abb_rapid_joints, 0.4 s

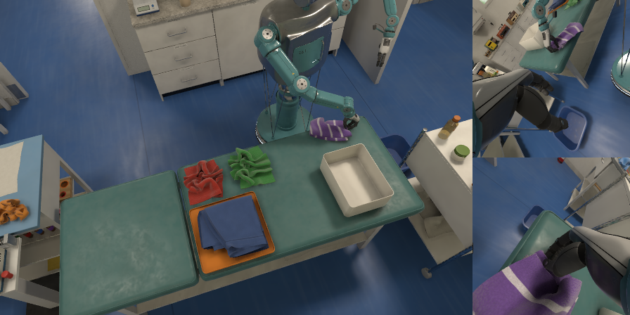R joints 65 -5 -87 46 68 -51 -18, 495 66 713, -10 -24 -97, 35 90 -26, 1, tips 17 42 121, 21 58 124, 4 58 124. L joints 43 114 -79 121 138 -23 -77, 275 448 873, -4 4 -100, -73 68 5, 70, tips 15 -5 124, 21 -89 125, 4 -89 125. Torso joints 290. Base. Camera 1273 -982 2253, -50 21 -84, 48 88 -7
T_ROB_R: MoveAbsJ [65.0,-5.4,-86.6,45.5,68.3,-51.0,-17.8], vmax, fine, tool0;
T_ROB_R: g_MoveTo 1.2;
T_ROB_R: Set_thumb [16.8,41.7,121.3];
T_ROB_R: Set_index [21.0,57.6,123.7];
T_ROB_R: Set_middle [4.2,58.1,123.8];
T_ROB_L: MoveAbsJ [42.9,114.2,-79.1,120.6,138.3,-23.3,-77.0], vmax, fine, tool0;
T_ROB_L: g_MoveTo 69.7;
T_ROB_L: Set_thumb [14.8,-4.6,123.9];
T_ROB_L: Set_index [21.1,-89.2,125.1];
T_ROB_L: Set_middle [3.9,-89.5,125.1];
Set_torso [289.6];
Set_base [0.0,0.0,0.0];

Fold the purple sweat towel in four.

T_ROB_R: MoveAbsJ [65.7,-7.1,-87.4,42.9,68.0,-53.9,-17.6], vmax, fine, tool0;
T_ROB_R: g_MoveTo 0.3;
T_ROB_R: Set_thumb [18.5,63.7,110.4];
T_ROB_R: Set_index [20.3,41.0,116.8];
T_ROB_R: Set_middle [4.5,49.2,119.9];
T_ROB_L: MoveAbsJ [42.9,114.2,-78.9,120.7,138.2,-23.2,-76.9], vmax, fine, tool0;
T_ROB_L: g_MoveTo 70.0;
T_ROB_L: Set_thumb [14.8,-4.4,123.9];
T_ROB_L: Set_index [21.0,-89.4,124.9];
T_ROB_L: Set_middle [3.9,-89.6,125.2];
Set_base [0.1,-0.1,0.0];
